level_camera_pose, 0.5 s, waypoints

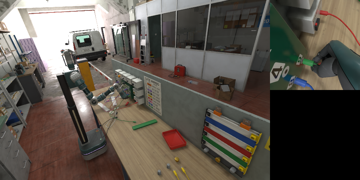R -182 819 1493, 31 77 55, 45 39 -80, 0, tips 12 42 124, 19 50 126, 6 45 63, -10 42 56, -22 41 51. Base. Camera 1763, -5 44 90, 99 11 0
R455705623531577555545539420000t500500500i500500500m500500500r500500500l500500500 B500500500

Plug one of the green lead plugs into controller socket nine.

R456704626531577556546539420000t504516494i501481492r500502499l500501499
